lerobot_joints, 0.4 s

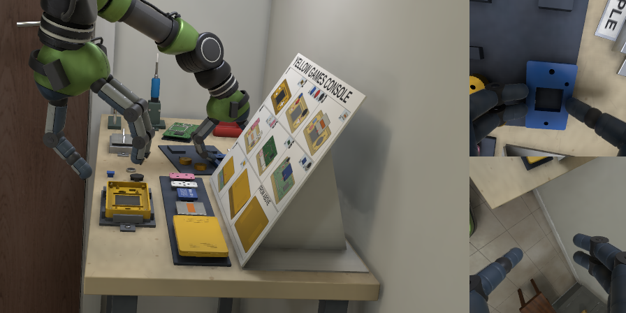R joints -12 -5 105 9 -112 13, 455 -122 189, 44 10 -89, 90 -3 44, 59, tips 0 -38 145, 12 38 147, -12 38 147. L joints 43 17 47 20 -25 151, 458 556 16, 0 1 -100, 87 50 0, 38, tips 0 27 128, 12 -28 131, -12 -28 130. Torso joints 832. Base. Camera 761 -966 443, -17 95 -26, 97 20 9
{"right_j1.pos": -12.4, "right_j2.pos": -5.2, "right_j3.pos": 105.4, "right_j4.pos": 9.1, "right_j5.pos": -112.4, "right_j6.pos": 13.4, "right_grip.pos": 47, "right_thumb_x.pos": 0.0, "right_thumb_y.pos": -38.5, "right_thumb_z.pos": 145.1, "right_index_x.pos": 11.5, "right_index_y.pos": 37.9, "right_index_z.pos": 146.6, "right_middle_x.pos": -11.5, "right_middle_y.pos": 37.9, "right_middle_z.pos": 146.6, "left_j1.pos": 43.4, "left_j2.pos": 16.8, "left_j3.pos": 46.7, "left_j4.pos": 20.1, "left_j5.pos": -25.3, "left_j6.pos": 151.2, "left_grip.pos": 30, "left_thumb_x.pos": 0.0, "left_thumb_y.pos": 26.9, "left_thumb_z.pos": 128.4, "left_index_x.pos": 11.5, "left_index_y.pos": -28.2, "left_index_z.pos": 130.5, "left_middle_x.pos": -11.5, "left_middle_y.pos": -28.2, "left_middle_z.pos": 130.3, "t1.pos": 831.7, "forward.pos": 0.0, "left.pos": 0.0, "turn_left.pos": 0.0}

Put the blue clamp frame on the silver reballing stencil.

{"right_j1.pos": -12.4, "right_j2.pos": -5.3, "right_j3.pos": 105.5, "right_j4.pos": 9.0, "right_j5.pos": -112.5, "right_j6.pos": 13.4, "right_grip.pos": 47, "right_thumb_x.pos": 0.0, "right_thumb_y.pos": -38.8, "right_thumb_z.pos": 145.1, "right_index_x.pos": 11.5, "right_index_y.pos": 38.8, "right_index_z.pos": 146.4, "right_middle_x.pos": -11.5, "right_middle_y.pos": 38.8, "right_middle_z.pos": 146.4, "left_j1.pos": 43.8, "left_j2.pos": 13.8, "left_j3.pos": 54.7, "left_j4.pos": 17.6, "left_j5.pos": -30.2, "left_j6.pos": 153.9, "left_grip.pos": 18, "left_thumb_x.pos": 0.0, "left_thumb_y.pos": 24.2, "left_thumb_z.pos": 128.0, "left_index_x.pos": 11.5, "left_index_y.pos": -25.7, "left_index_z.pos": 130.3, "left_middle_x.pos": -11.5, "left_middle_y.pos": -24.8, "left_middle_z.pos": 129.8, "t1.pos": 831.6, "forward.pos": 0.0, "left.pos": 0.0, "turn_left.pos": 0.0}
